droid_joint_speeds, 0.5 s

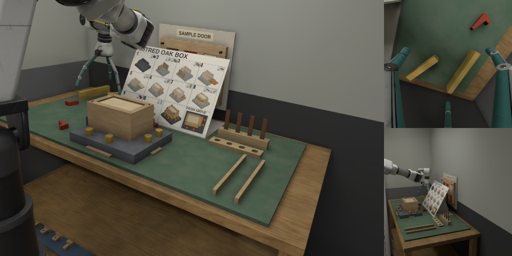R joints 45 58 -34 63 64 -87 -12, 572 -657 74, 11 1 -99, 99 10 11, 175, tips 0 -111 194, 96 55 194, -96 55 194. Torso joints 470. Base. Camera -570 143 456, 56 -74 -39, -77 -63 8

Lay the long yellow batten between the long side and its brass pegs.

[-0.02, -0.09, -0.03, -0.17, -0.04, 0.12, -0.08, 0.00, 0.000, 0.000, 0.000, 0.000, 0.000, 0.000, 0.000, 0.000, 0.000, 0.000, 0.000, 0.000, 0.000]
